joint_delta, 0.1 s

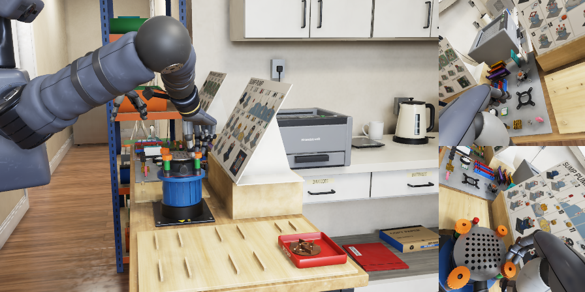R joints 128 49 -126 122 81 -41 43, 498 -132 193, 4 1 -100, 82 57 4, 30, tips 15 24 124, 24 70 126, 6 69 126, -10 39 65, -21 39 59. L joints 65 71 -41 126 70 -91 47, 471 306 240, 0 0 -100, -100 0 0, 96, tips 15 12 123, 21 -106 124, 4 -106 125, -13 -107 122, -28 -104 102. Torso joints 635. Base. Camera -62 -1149 446, 52 83 -20, 85 -53 -1

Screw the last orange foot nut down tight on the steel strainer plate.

R422538579446662503185499t500500500i500500500m500500500r500501501l500500500 L500499499500499500500500 B500500500
